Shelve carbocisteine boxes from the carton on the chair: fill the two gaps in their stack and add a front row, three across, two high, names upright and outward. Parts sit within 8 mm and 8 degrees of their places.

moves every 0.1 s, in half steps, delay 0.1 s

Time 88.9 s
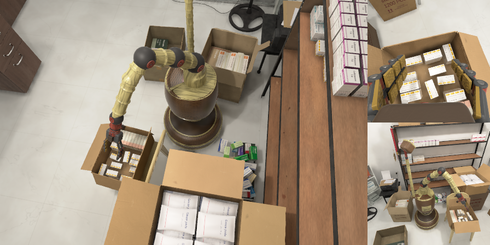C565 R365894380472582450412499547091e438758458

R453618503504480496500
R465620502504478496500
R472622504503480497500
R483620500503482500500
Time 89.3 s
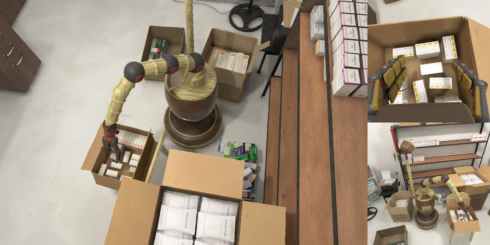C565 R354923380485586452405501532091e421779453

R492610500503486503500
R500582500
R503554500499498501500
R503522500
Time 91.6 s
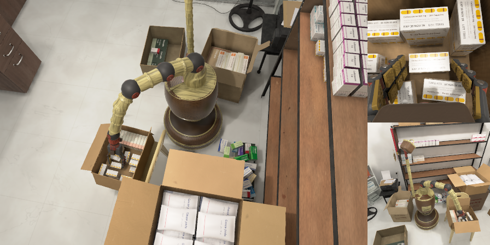C565 R353959381488587452403500525091e410811447

R503496500500500500487
hold
R501496501
hold
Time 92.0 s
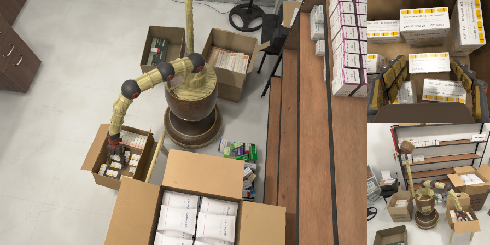C565 R353959380488587452403500525091e410811447

hold
hold
hold
R503496500500500500495
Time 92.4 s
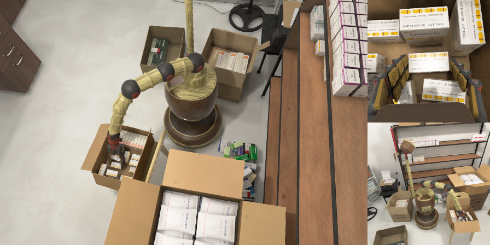C565 R353959381488587452403500525081e410811447

hold
hold
R503492503
R503472503
R501446501
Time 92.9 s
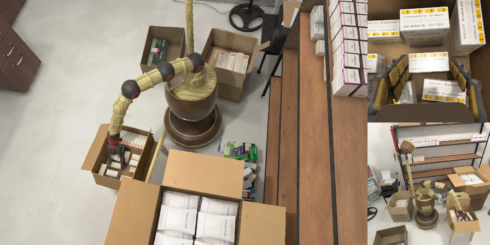C565 R353959380488587452403500525080e410811447

R501414501
R503402503
R504410501496502499500
R507432504489506495500
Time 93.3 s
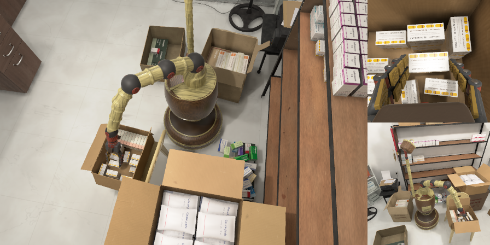C565 R353944381488587452403500525080e413798449

R511450505480512489500
R514454505473516488500
R516456507470520491500
R517456508470522497500
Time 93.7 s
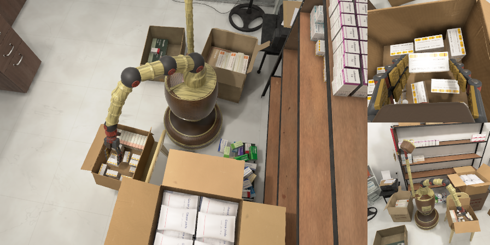C565 R355933381488581442406510532080e414790454

R519454507472524501500
R519450507475526504500
R519446507479528508500
R519444507483530515500
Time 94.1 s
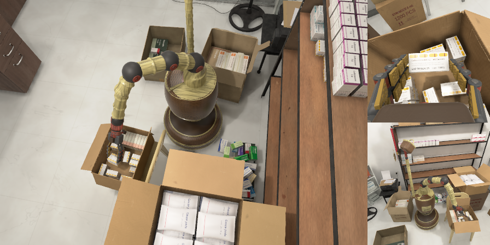C565 R358925382480569431412517544080e417784458

R521440506491530519500
R526434508496530521500
R530424506501528523500
R536416506503526523500
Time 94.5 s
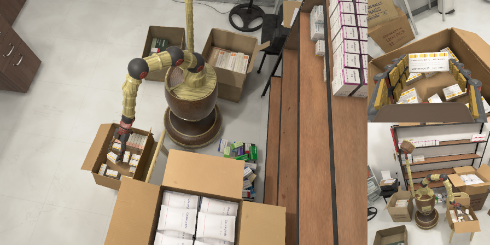C565 R363912384455558432422512562080e428775456

R541404503502518518500
R545396502500508514500
R547392497497500509500
R549392494496494504500
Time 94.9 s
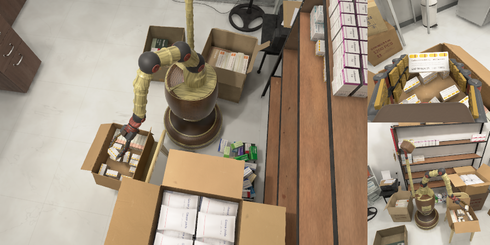C565 R370896385439552440430501572080e444762456

R551394490499492501500
R555396486500492500500
R556398482501492499500
R555402483501490499500
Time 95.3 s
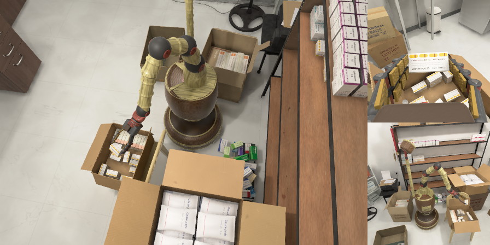C565 R381872384440550437427500569080e459747466

R545418485501492499500
R532442489500494497500
R517468491500496497500
hold
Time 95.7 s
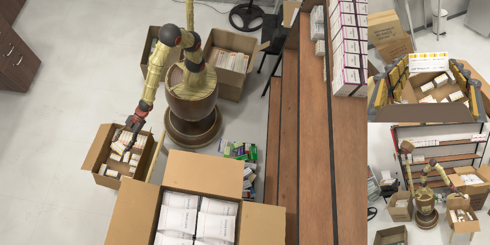C565 R391856381444551435424500565080e471738475

hold
hold
R519484485500496500500
R541470465500492500500
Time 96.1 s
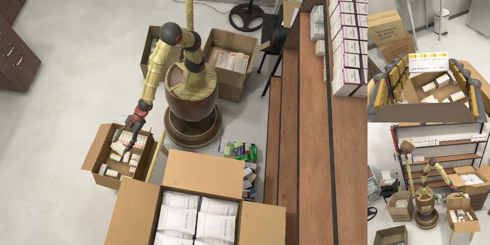C565 R391855380445552434424500564080e471738476

R568454440500486500500
R587444426500480500500
R601438419499476501500
R610438419499476501500
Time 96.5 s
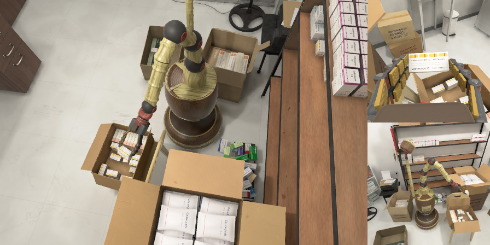C565 R403847369451552430418500557080e478735477

R617440423497476500500
R621442427497476500500
R626448434497474500500
R630450438496474502500
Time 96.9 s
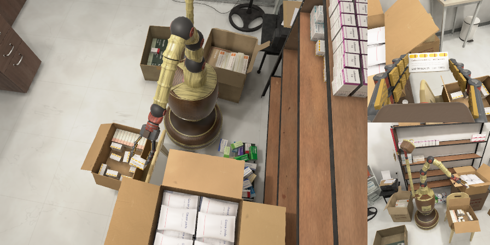C565 R426836353463551423410500543080e485733479

R634452445496474502500
R637456451494474500500
R640460459496474499500
R643464465497474500500
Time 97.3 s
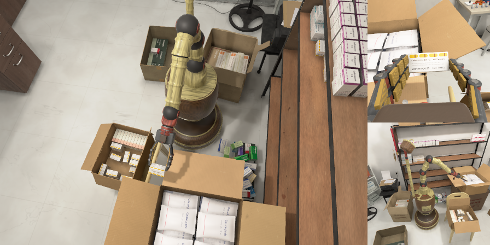C565 R450828342474549417404499529080e492732481

R646466471497474500500
R648470478497474500500
R650472485499474499500
R650474490499474499500
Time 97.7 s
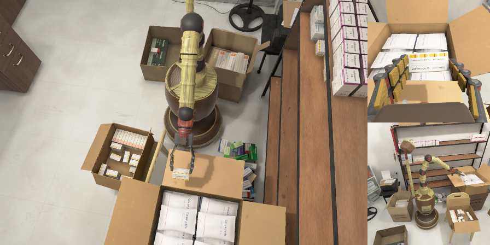C565 R483820334491547412400499510080e497731483

R650474499501474499500
R650476507503476500500
R650474513506476500500
R645476519508476500500
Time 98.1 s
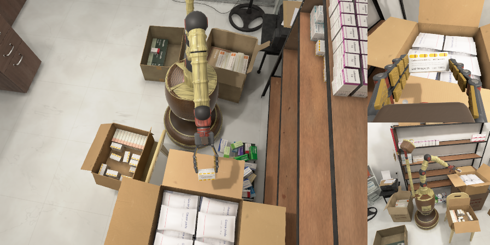C565 R513816333506548413400499493080e501730484

R612478518510480501500
R580482518508486500500
R561486517506490500500
R553488517504492501500
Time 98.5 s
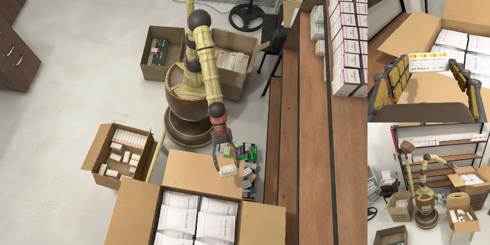C565 R537812336518554418402500479080e504729485

R553488517506492503500
R571482524506488503500
R603474540504482501500
R626468556504478501500
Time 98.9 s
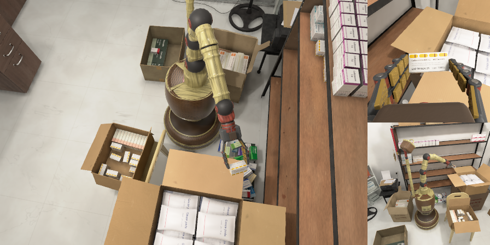C565 R549810339523557421404500472080e506729486

R632466567503476500500
R628464574501476499500
R622464583498474496500
R618464590497474497500
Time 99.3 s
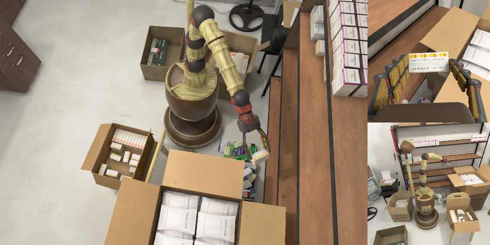C565 R575804352534559427410499457080e508728491

R613466596497474497500
R607466602497474497500
R602468608498474496500
R598472615500474497500
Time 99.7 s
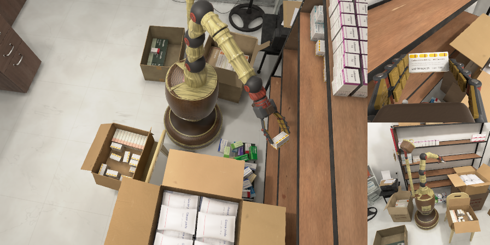C565 R599798371547557433418499442080e507727498

R594474619500472497500
R583476625499472499500
R571476631499474499500
R559478638501474499500
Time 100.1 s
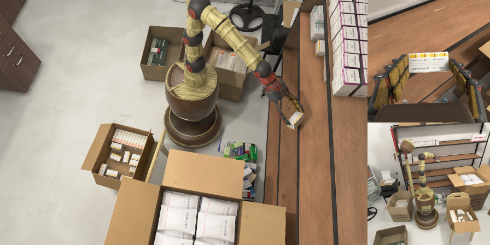C565 R616793391558556441429500430080e504726504

R551478644503472500500
R545480645503472500500
R542484645504472504500
R545490642507470510500
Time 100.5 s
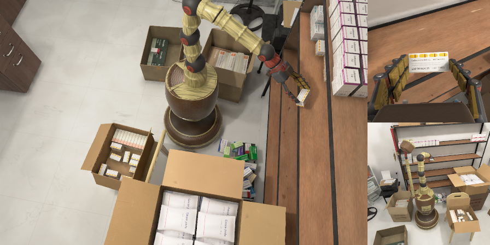C565 R629789423569556454444500417080e496726510

R550496633510470518500
R548502615512470528500
R544508594514470535500
R536510573515472536500
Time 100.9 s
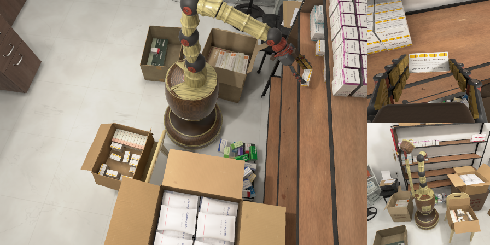C565 R639788450568567470462498408080e496726510

R528510557512476534500
R517506538511482524500
R506502517
R497496503
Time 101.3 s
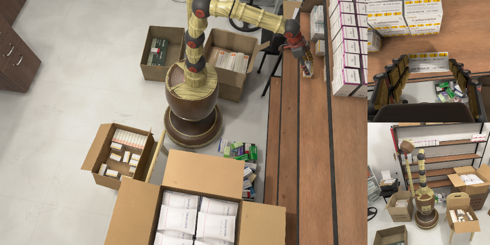C565 R646791463554583487478499402080e509726505

R496494499500500500500
hold
hold
R520504494
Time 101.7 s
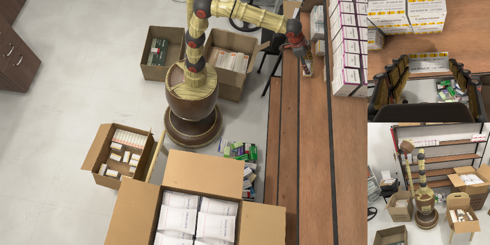C565 R646790463553584488479500402080e510726505

R538508489500500503500
R560514483502500507500
R573516481502500507500
R566516483
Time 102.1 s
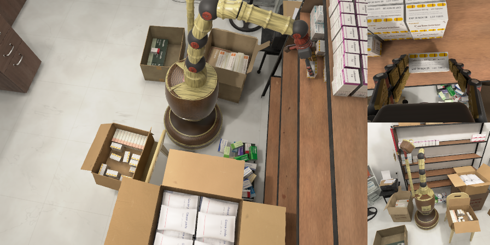C565 R653792461550586489479499402080e519728502

R549512489500500500500
R524508495499500499500
R506508500499500499510
R497506500500500500507
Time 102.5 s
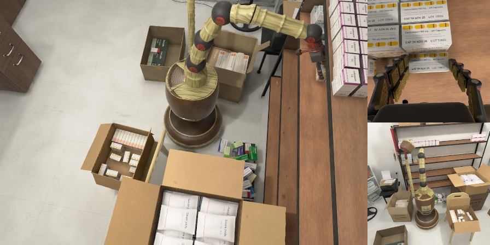C565 R665796459548587489479499402080e531731498

R497502500500500500500
hold
R499500499
hold
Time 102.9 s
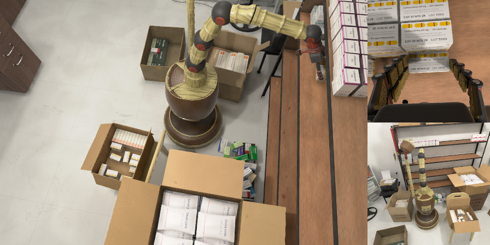C565 R665797459548587489479499402083e532731498

R494492500
R483482503
R469470506
R444464510498500493500
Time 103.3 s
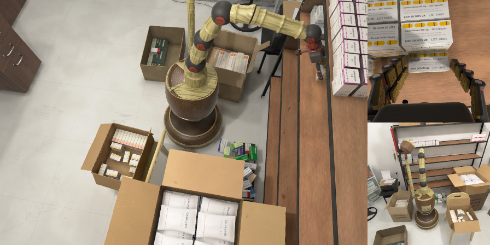C565 R664797459548587489479499402087e530730499

R423464512498500487500
R408468501495504482500
R410470481494510478500
R428480457492516476500
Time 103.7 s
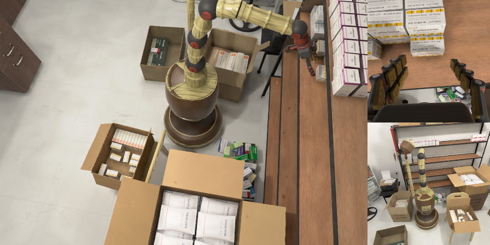C565 R650790461555582486478499403087e512726504

R447486439492522476500
R458490428492524476500
R461490427492524476500
R466488437492520479500
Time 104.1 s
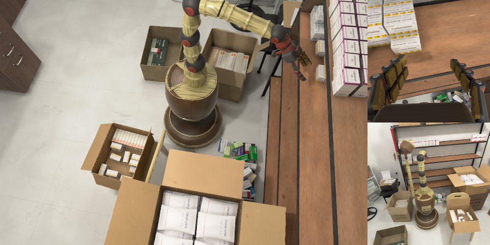C565 R638787451565572476466499406087e496726510

R473490453494516483500
R485494472
R494498492499504499500
R499494499
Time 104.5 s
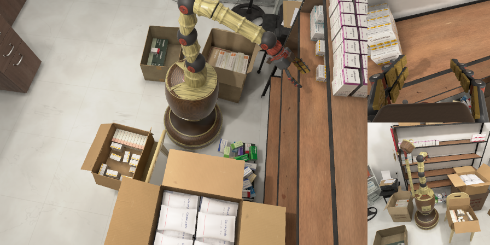C565 R632786440571561464454501411087e492726512

hold
hold
hold
R496498499
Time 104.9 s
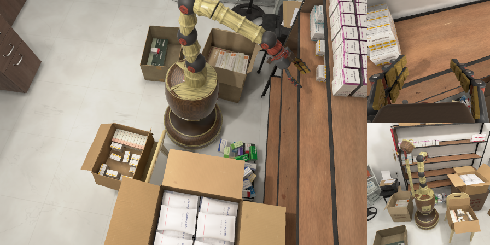C565 R632785439570561463454500411087e492726512

R494498497
hold
hold
hold
R494500475500504497500
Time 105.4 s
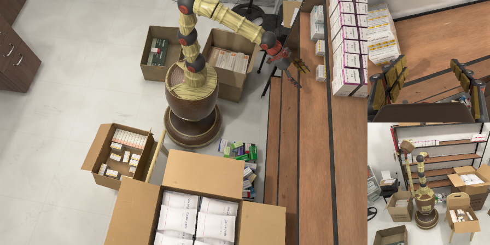C565 R632786439570561463454500411087e492726512

R490502447498510496500
R484506413497516497500
R476506386496520496500
R465510371497524494500
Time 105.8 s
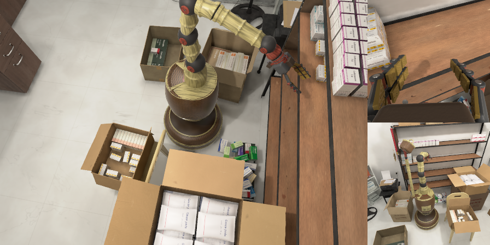C565 R630786429569559458448500414087e495726511

R455512367497524494500
R443514369497524497500
R433516373497526500500
R423516380497526500500
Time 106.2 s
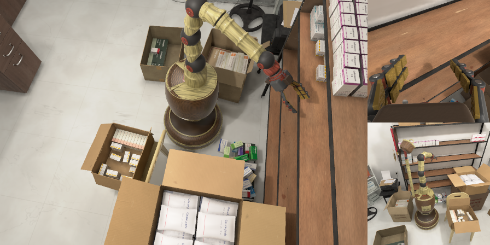C565 R622789402563556447435501424087e502727506

R415518386497526500500
R407522392500526500500
R401526398501524501500
R397526402501524501500
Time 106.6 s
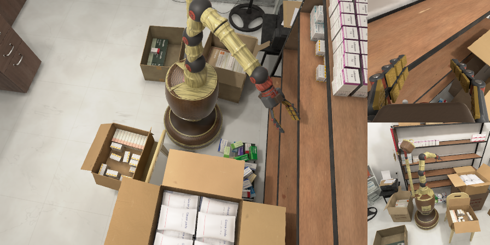C565 R606794378553556436423501436087e505727500

R393528407502524504500
R387530412502524504500
R383532420501524501500
R379532427501526501500
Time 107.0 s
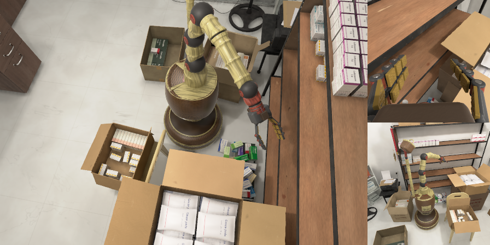C565 R585800359541558430414500449087e507728494

R375530434500524503500
R372528440499524501500
R368528447496524499500
R364526454493524499500
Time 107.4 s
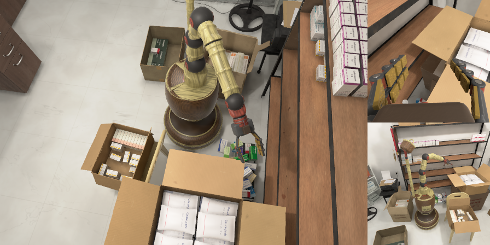C565 R564806346531559425407500462087e506729488

R359524463489524497500
R356520471486524498500
R354520477486524498500
R351518483487524499500e480500486
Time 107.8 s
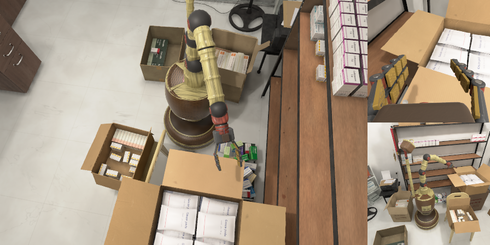C565 R538812336518554418402501479087e504731486

R347520490492524500500e478500485
R349516497494524500500e478502488
R350520504499524501500e480504489
R353518510499524501500e481504491
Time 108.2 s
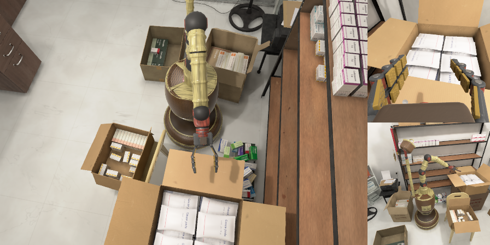C565 R505817333503547412400501497087e500731484

R355520517500524503500e481504491
R356522524501524501500e479504491
R358524528503526500500e479504491
R359526535503526500500e479504491
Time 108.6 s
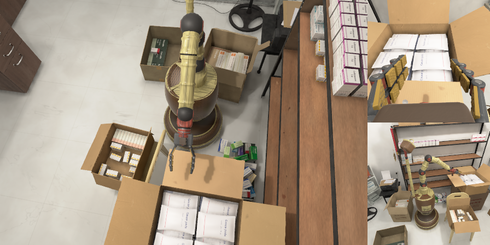C565 R476822335489547413401500513087e495731482

R362530540503524500500e476506491
R365532546503524500500e474506489
R368536552503524500500e474508489
R373538559503524500500e471508489
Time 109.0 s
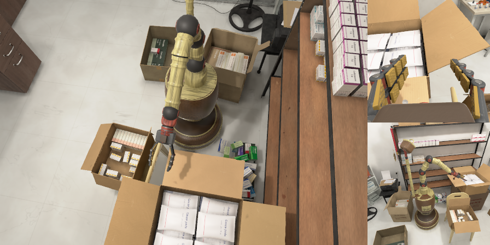C565 R448828342475549416404501529087e490732481

R377544566503524500500e470508488
R383546568503524500500e470510488
R385548572503524500500e467512488
R389550577503524500500e464514488
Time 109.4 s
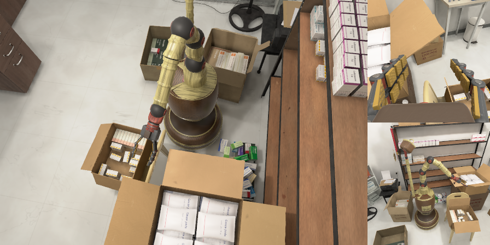C565 R422837355463551422410501544087e484734479

R396552581503524500500e464514488
R405554583501524501500e461516488
R414548579500522500500e463516490
R437538564500516500500e470514491
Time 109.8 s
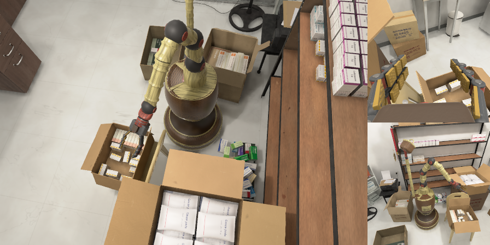C565 R403847368453552429417501556087e476737477

R460526545501512501500e479510494
R482512525e489506495
Re496502496
hold
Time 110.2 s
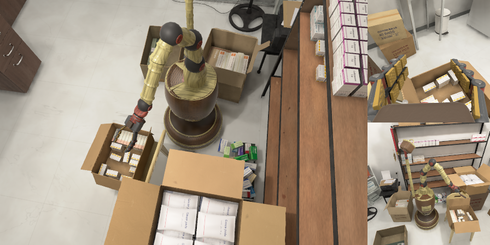C565 R391855380446552434423500564087e472739476

hold
hold
hold
R503496503
R506496503
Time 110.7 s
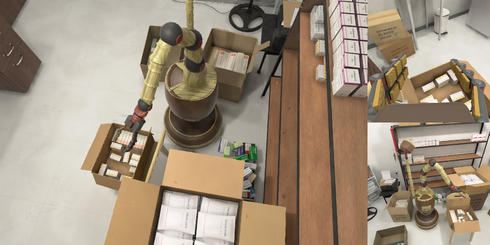C565 R390855380445552435423500564087e472739476

R506496503
hold
hold
R493506504498496493500
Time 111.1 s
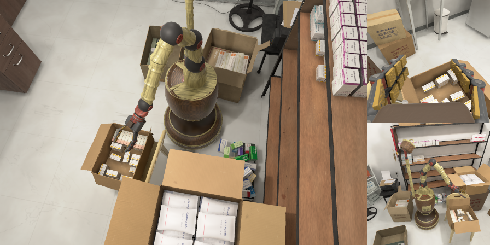C565 R391855380445552435423500564087e472738477

R483516506500490486500
R473524508505486480500
R471528508509486479500
R469532512517488483500
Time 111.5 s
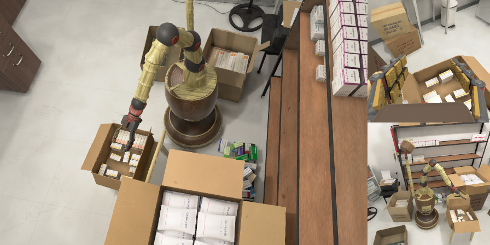C565 R387859381456559432419507559087e467739476

R469538512521490487500
R465544514527494492500
R459552517530496498500
R450570518525500499500
